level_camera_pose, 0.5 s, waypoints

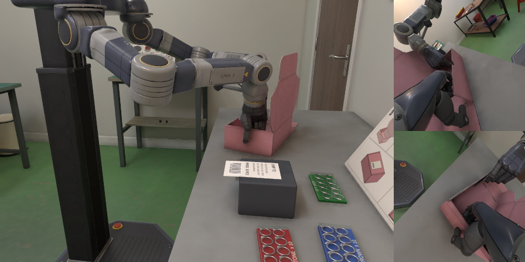R 150 335 862, -5 95 -31, 17 31 93, 2, tips 21 34 105, 19 57 102, 6 45 63, -10 43 56, -22 42 51. L 205 322 1076, 8 98 -18, 37 13 92, 30, tips 16 -16 107, 16 -78 108, 6 -44 74, -10 -40 66, -22 -39 60. Base. Camera 1158, 0 32 95, 100 1 0
R537584466495595469517531593002t500500500i500500500m500500500r500500500l500500500 L551581519508598482537513592030t500500500i500500500m500500500r500500500l500500500 B500500500

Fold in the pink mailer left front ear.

R536587465495595468515532593000t498513494i501493499m500500501r499500501l501500500 L537580519511598484519514597030i500499501r500500501l500500499
